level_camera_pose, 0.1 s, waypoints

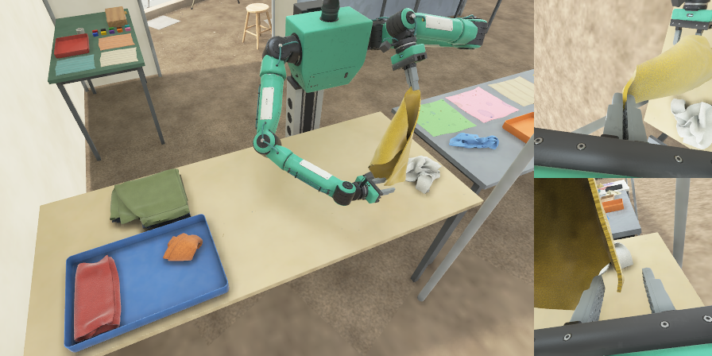R 457 947 875, 91 20 37, 38 1 -93, 47. L 473 564 960, 23 75 -62, -26 66 70, 3. Base. Camera 1870, -1 72 70, 100 2 0
R614737469591520537538501407047 L618641490523575438474566570003 B500500500

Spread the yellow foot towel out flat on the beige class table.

R616737470591521537537501407047 L618641490524575438474566570000
